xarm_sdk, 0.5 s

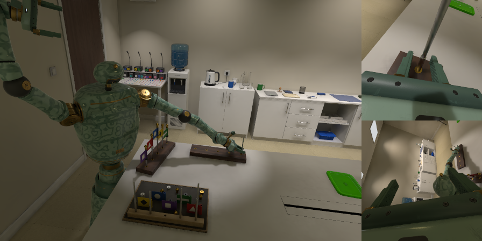R 207 -246 894, 25 95 -21, 46 -31 -84, 110. L 588 743 69, 63 64 -44, 71 -70 0, 37. Base. Camera 1275 -552 901, -66 63 -40, 68 73 3
right.set_servo_cartesian([207.4, -245.9, 894.2, -104.2, -30.5, -7.4])
right.set_gripper_position(850)
left.set_servo_cartesian([588.4, 742.8, 69.0, -179.8, -63.8, 45.3])
left.set_gripper_position(289)
base.move(0.0, 0.0, 0.0)

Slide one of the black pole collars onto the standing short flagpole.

right.set_servo_cartesian([207.5, -246.1, 894.2, -104.2, -30.5, -7.4])
left.set_servo_cartesian([570.7, 721.0, 68.2, -179.6, -63.8, 44.6])
